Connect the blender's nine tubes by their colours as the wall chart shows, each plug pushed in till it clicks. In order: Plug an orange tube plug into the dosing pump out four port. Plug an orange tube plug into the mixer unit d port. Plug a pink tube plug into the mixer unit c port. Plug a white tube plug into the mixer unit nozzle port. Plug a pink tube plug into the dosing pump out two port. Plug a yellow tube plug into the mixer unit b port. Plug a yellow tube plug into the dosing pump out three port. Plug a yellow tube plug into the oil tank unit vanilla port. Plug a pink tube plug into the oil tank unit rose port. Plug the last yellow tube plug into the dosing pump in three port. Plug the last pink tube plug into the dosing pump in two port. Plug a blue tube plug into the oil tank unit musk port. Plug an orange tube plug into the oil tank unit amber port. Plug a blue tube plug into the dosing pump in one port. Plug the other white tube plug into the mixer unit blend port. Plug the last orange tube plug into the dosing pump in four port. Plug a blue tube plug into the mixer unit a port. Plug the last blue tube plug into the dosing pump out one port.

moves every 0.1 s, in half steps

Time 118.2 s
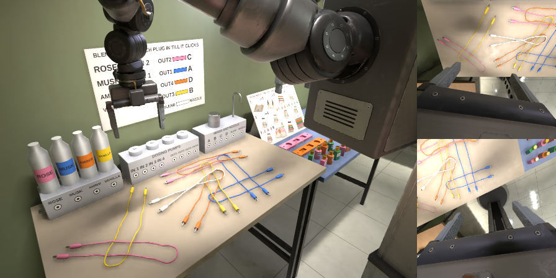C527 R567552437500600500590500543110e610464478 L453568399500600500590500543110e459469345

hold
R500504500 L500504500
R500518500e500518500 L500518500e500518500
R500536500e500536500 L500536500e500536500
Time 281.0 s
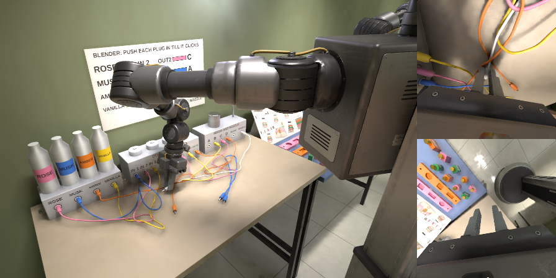C527 R633587470500600500521500402026e688495485 L461640431481596481573501431012e451536403

L584446438
L605454434
L615460447e515482552
Re497500499 L616470491e540472609
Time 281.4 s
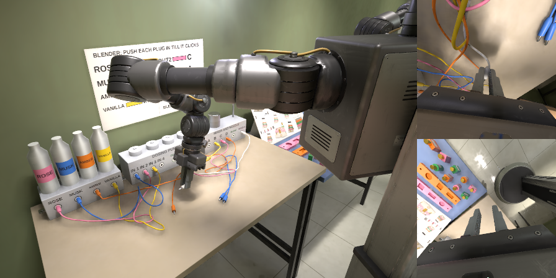C527 R633587469500600500521500402026e688495485 L481630419480596481573502431012e452533405

L614478534e566464647
L611486568e583472653
L606488586497506499500
L601492589499522498500e602484623
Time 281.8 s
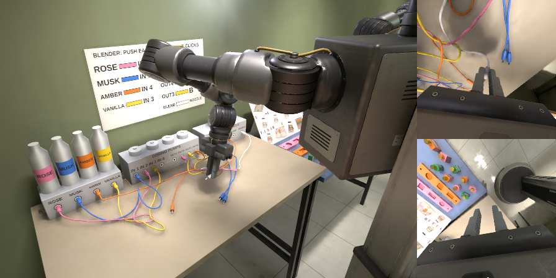C527 R633587470500600500521500402026e688495485 L503626430480596480572500430012e468527435

L599494590501538497500e616474614
L600494591502554496500e622472601
L597492591502564499500
L597492591502572499500
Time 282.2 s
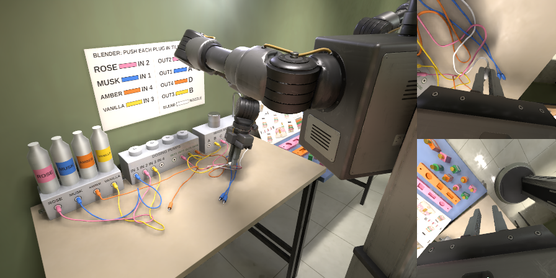C527 R633587470500600500521500402026e688495485 L523625449475596488544500410012e492523456

L589492584501570497500
L555496553502546496500
hold
hold
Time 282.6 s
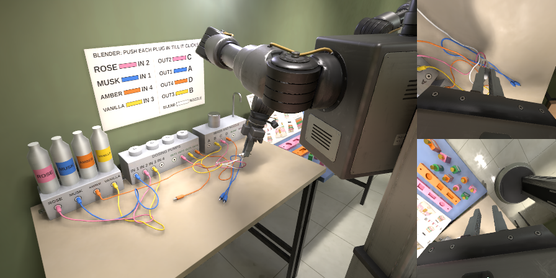C527 R634587470500600500521500402026e688495485 L536624461474597497511500401012e505522462

hold
L500500500500500500500
hold
hold
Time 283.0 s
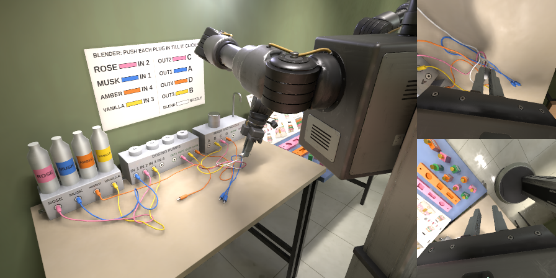C527 R633587470500600500521500402026e688495485 L536624461474597498511500401012e505522462

hold
hold
hold
hold
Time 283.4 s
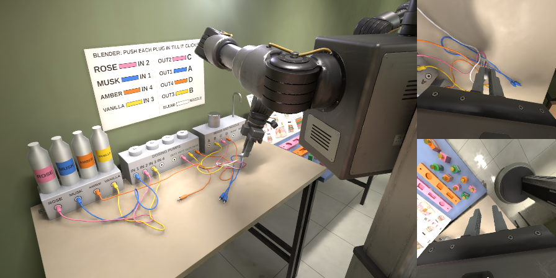C527 R633587470500600500521500402026e688495485 L535624460474597498511500401012e505522462

hold
hold
hold
hold
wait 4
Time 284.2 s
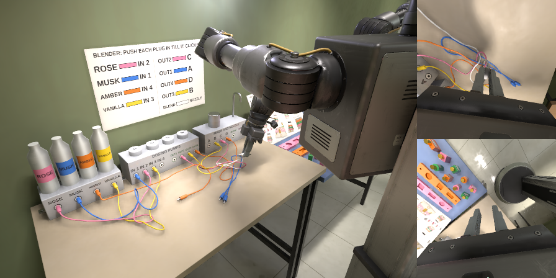C527 R633587470500600500521500402026e688495485 L535624461474597498511500401012e505522462

hold
hold
hold
hold
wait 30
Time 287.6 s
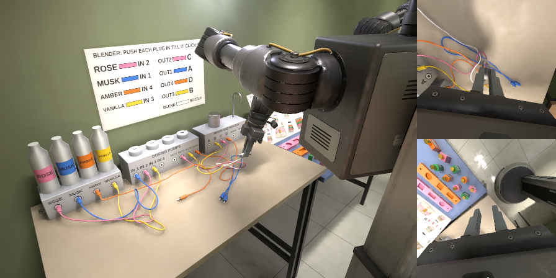C527 R633587470500600500521500402026e688495485 L535624461474597498511500401012e505522462

L524496544500534500500
L545494590499566498500
L542492620499580498500e538482512
L521492627501580497500e516484504
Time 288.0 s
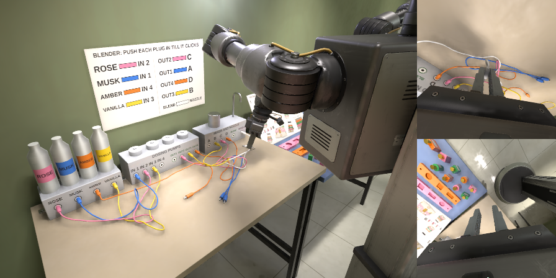C527 R634587470500600500521500402026e688495485 L542623479476597507468499405012e511520464

L503492632501576497500e502486499
L491494632501570497500e499492498
L488500634502562496500e498514501
L486508630501550497500e509530506
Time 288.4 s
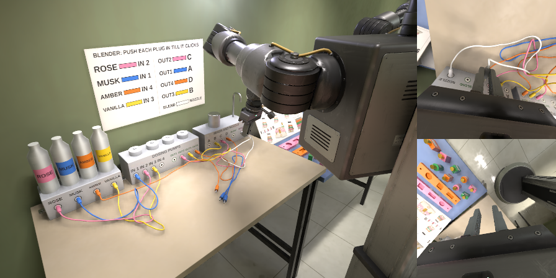C527 R633587470500600500521500402026e688495485 L541623506484597516428500431012e512520465

L482536614502530499500
L479560590
L480564556
L484552528
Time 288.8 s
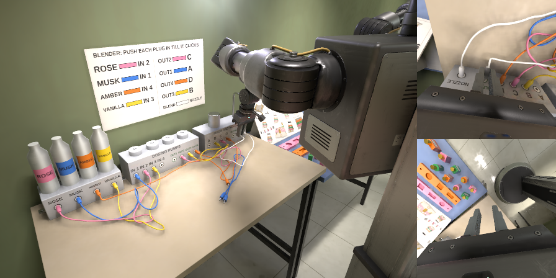C527 R633587470500600500521500402026e688495485 L538634522486597517422500437012e519531467

L492530510
hold
hold
L500500500
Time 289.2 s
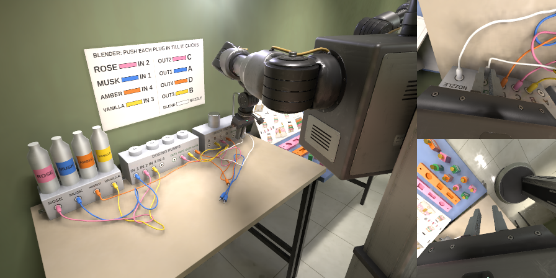C527 R633587470500600500521500402026e688495485 L537636523486597518422500437012e519534467

hold
L497502502
L495502503
L494502506
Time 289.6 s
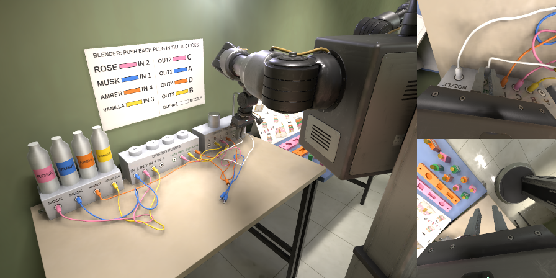C527 R633587470500600500521500402026e688495485 L536637523486597518422500437012e519534467

L494502509
L492500510
L492500510
L492500510
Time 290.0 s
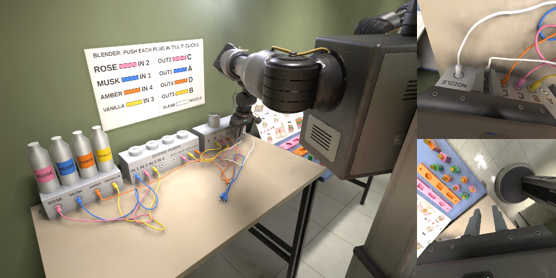C527 R633587470500600500521500402026e688495485 L535637525486597518422500437012e520535468

L490500511e497512499
L489500513
L488500514
L486500515
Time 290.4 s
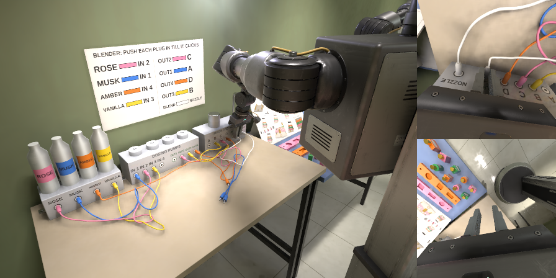C527 R634587469500600500521500402026e688495485 L534637526486598517422500437012e520537467

L485500518
L483502522
L482502520
L484500519
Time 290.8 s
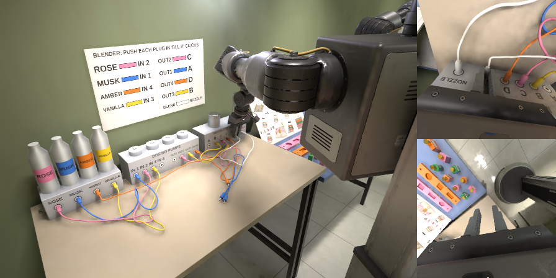C527 R634587469500600500521500402026e688495485 L533637527487598516422500438012e521537468

hold
hold
hold
L492502510505500504514
L498502501
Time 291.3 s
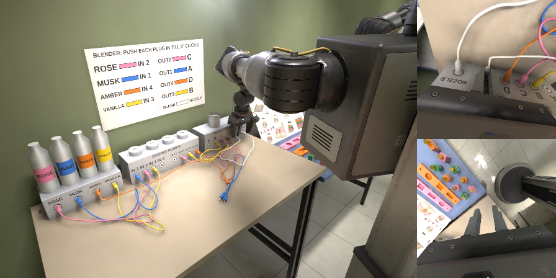C527 R634587469500600500521500402026e688495485 L533637527486598516422499438012e521537468

L500500500
L506496494
L504466488502500499500
L504438476499502498500
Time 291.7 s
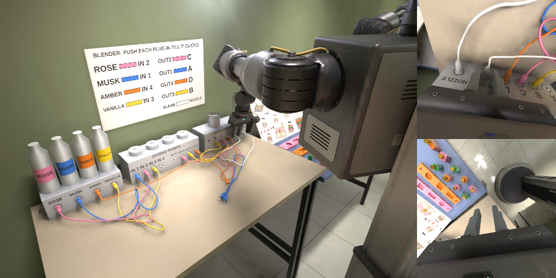C527 R633587470500600500521500402026e688495485 L534635526486597518422500438026e519535467

L498422450492510495500
L492424418485518490500
L480446390480522486500
L473470374480524486500
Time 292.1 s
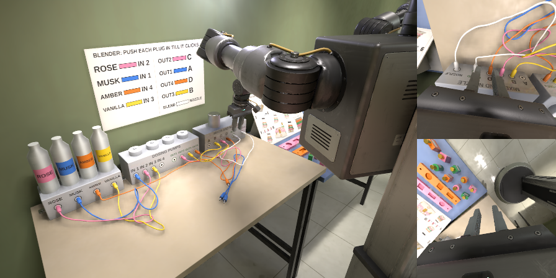C527 R633587470500600500521500402026e688495485 L532620511493599511416500446026e503522462

L469490367478524487500
L469498367477524488500
L469506367477522488500e429494449
L466510366476522491500
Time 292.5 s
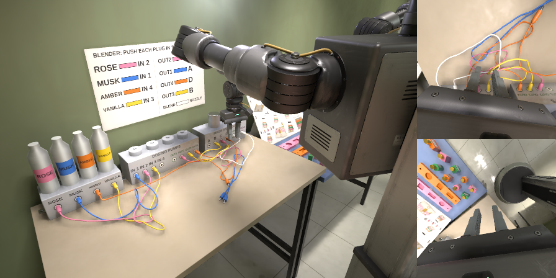C527 R633587470500600500521500402026e688495485 L526619484501600498408500461026e485519451

L466514366476522491500
L466520366476524491500
L467534375475524494500
L472544388478520495500
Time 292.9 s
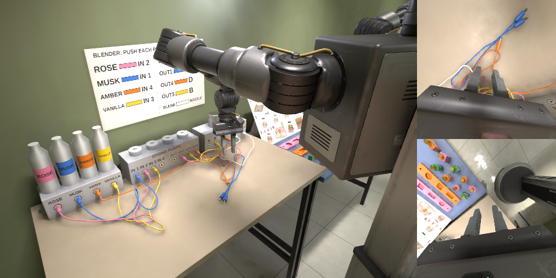C527 R633587470500600500521500402026e688495485 L519623458505598481403500477026e474522441

L482548424485512498500e476550480
L492546460493506500500
L498528485
L500512496
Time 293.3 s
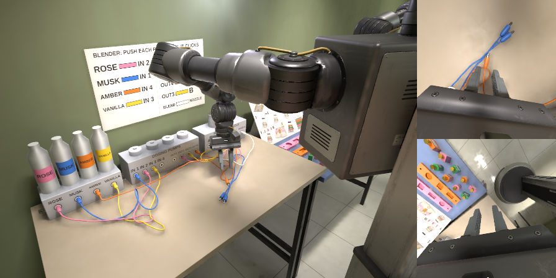C527 R633587470500600500521500402026e688495485 L516632447504597475402500482026e471530438

hold
hold
hold
L500524493500500500490
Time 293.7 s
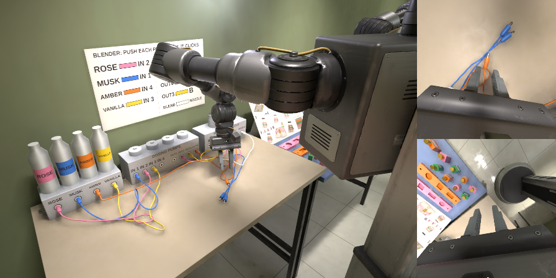C527 R633587470500600500521500402026e688495485 L516632447504597475402500482026e471530438

L503546486
L502554485500498500500
L503548486
L501536490
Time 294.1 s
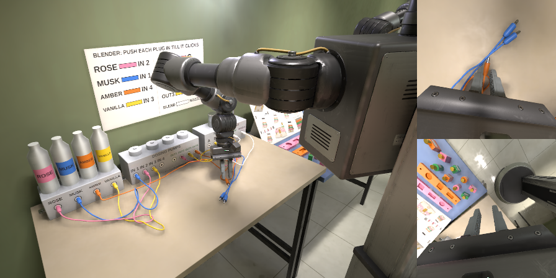C527 R633587470500600500521500402026e688495485 L516642444504597474402500482016e471538439

L503524493
L501510497
hold
hold
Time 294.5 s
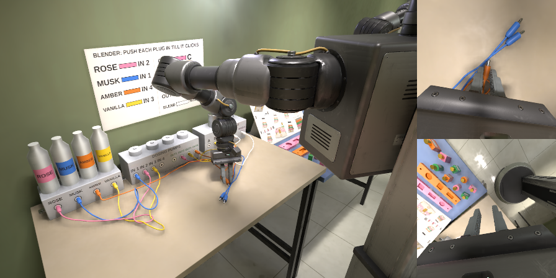C527 R633587470500600500521500402026e688495485 L517645444504597475402500481016e472540439

L499502498500500500484
hold
hold
hold
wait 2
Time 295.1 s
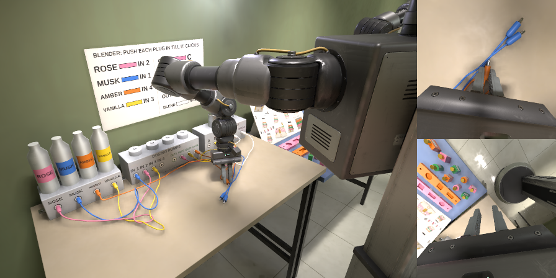C527 R633587470500600500521500402026e688495485 L517645444505597475402500481011e472540438

L497472499500494500500
L493444500500480500500
L481430500500448500500
L467436499499416498500e439460418
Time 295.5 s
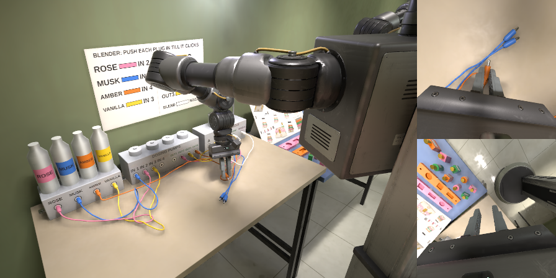C527 R633587470500600500521500402026e688495485 L515636444509597476407500464011e466534433

Re500502500 L457444498499400498500e435468401
L455452499500394500500e440478394
L458460497500392500500e450490390
L461462498500392500500
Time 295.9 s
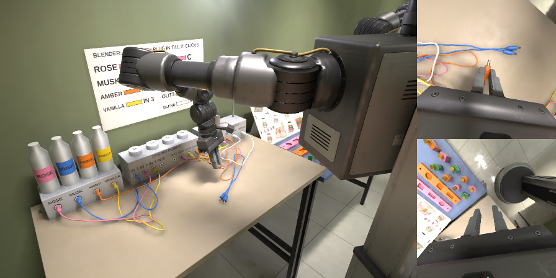C527 R633587470500600500521500402026e688495485 L507627444522597487447500415011e454529411

L460468496499392498500
L458472497499392498500
L458478497500392500500
L458482497500392500500
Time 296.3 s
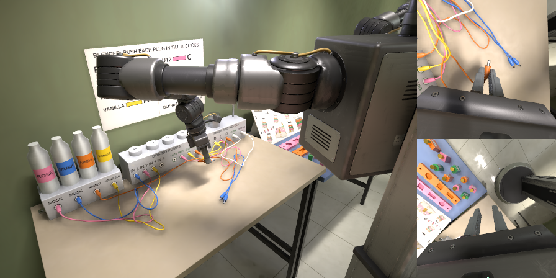C527 R633587470500600500521500402026e688495485 L497620443525596508532500405011e448530390

L458488497500394500500
L456494496500392500500
L454498497500392500500e497500469
L452500499500392500500e501496486
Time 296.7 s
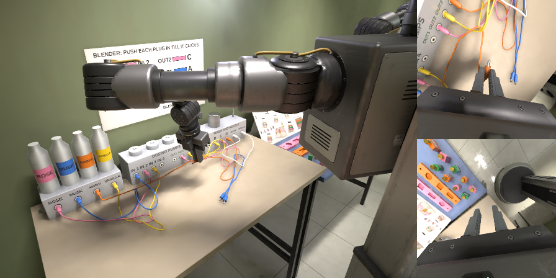C527 R633587470500600500521500402026e688495485 L488618443512596524589500454011e447532379

L450500502500392500500
L447504502500390500500
L441506507498390501500
L434510514498398501500
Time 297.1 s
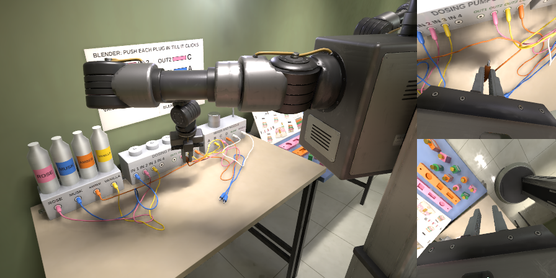C527 R633587470500600500521500402026e688495485 L479619443495596526598500521011e447531381

L419518533500428500500
L409532546500458500500e503500528
L420554549500482500500e505504535
L438568549
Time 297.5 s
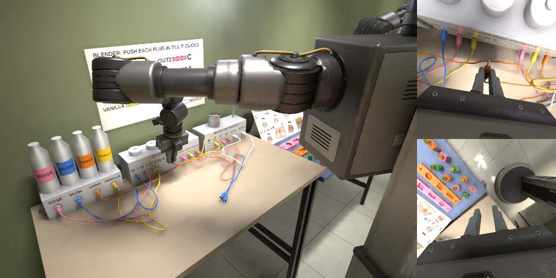C527 R633587470500600500521500402026e688495485 L461626452484597520578500563011e448531389

L462566534
L480552521
L494528509
L499508503
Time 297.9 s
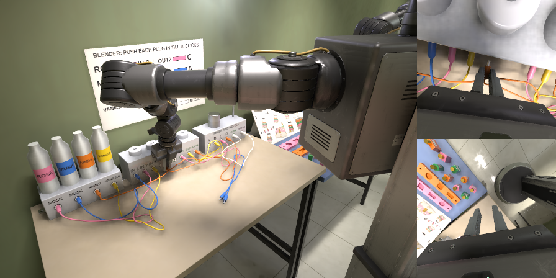C527 R633587470500600500521500402026e688495485 L455637457483596521578500563011e449535395

hold
hold
hold
hold
hold
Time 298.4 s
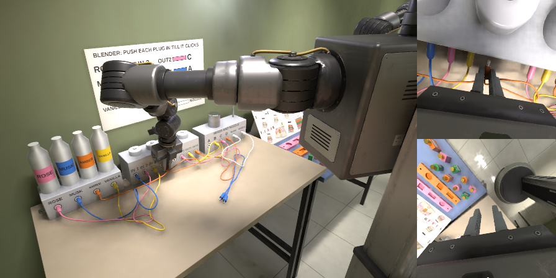C527 R633587470500600500521500402026e688495485 L455637457484596521578500563011e449535395

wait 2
L497502502
L493502504
L490502511
L488500514
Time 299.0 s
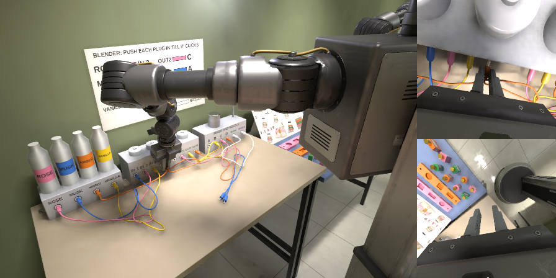C527 R633587470500600500521500402026e688495485 L454637459484596521578500563011e449535396

L486500515
L484500519
L482502520
L482502520
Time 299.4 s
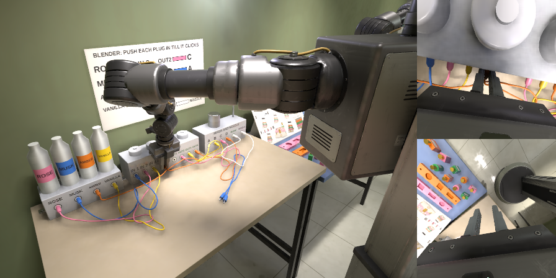C527 R634587469500600500521500402026e688495485 L452637460485597520578500562011e450535398

L484502519
hold
hold
L494502506502500503514
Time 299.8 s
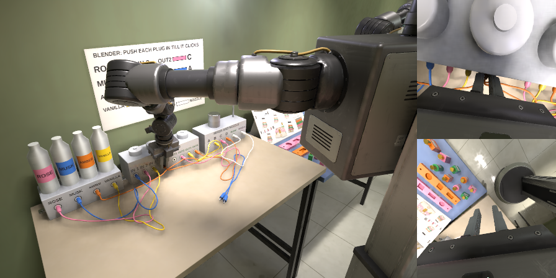C527 R634587469500600500521500402026e688495485 L452637461485597520578500562011e450535398

L499502498
hold
L502496499
L509470495
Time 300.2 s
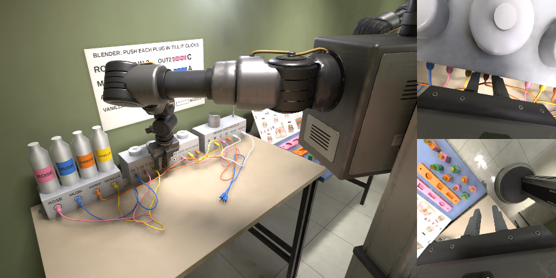C527 R633587470500600500521500402026e688495485 L452636461483597520578500562025e450535398

L518442487499506498500
L540426473491522494500
Re500500500 L565424461484538489500e496464479
L588442452477550488500
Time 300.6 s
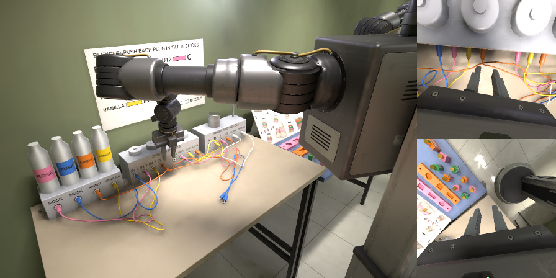C527 R633587470500600500521500402026e688495485 L462622455492598516588500547025e448530392

L601468446472556489500
L608488444471558492500
L610498443470558493500
L609506441469556495500
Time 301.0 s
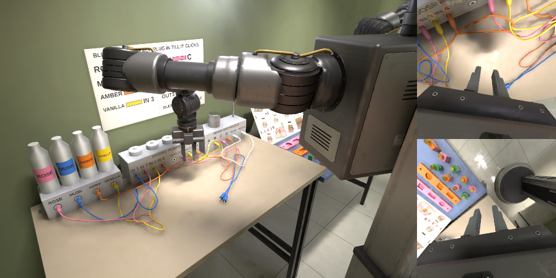C527 R633587470500600500521500402026e688495485 L483619443500600498600501507025e450527399

L607510442469556500500e533494601
L605514441471558502500e548494618
L603520442470558504500e569492641
L592532444472556508500e588504650
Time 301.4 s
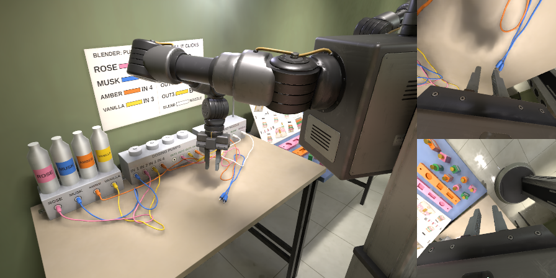C527 R633587470500600500521500402026e688495485 L504623431492597479595501467025e459526422

L577542449475552508500e597530637
L547546462483534506500
L522542478
L503528489
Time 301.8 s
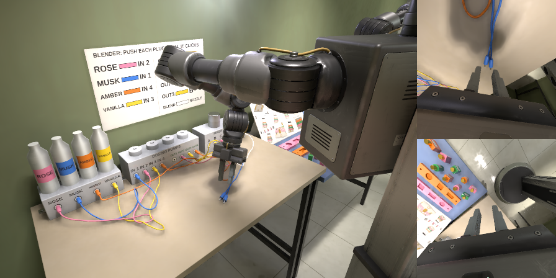C527 R634587470500600500521500402026e688495485 L513632425483594472586500449025e474533442

hold
hold
L503498501
hold
